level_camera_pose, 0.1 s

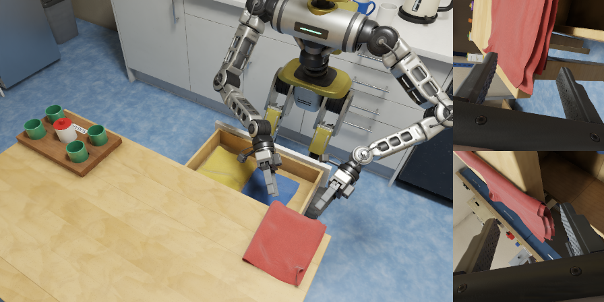R 152 864 652, 18 46 -87, 30 82 49, 68. L 286 870 594, -66 40 -64, 22 91 34, 66. Base. Camera 1691, 1 72 69, 100 -1 0
R538716413518546413530582549068 L571718399434540436522591534066 B500500500

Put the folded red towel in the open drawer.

R538717412 L571718398
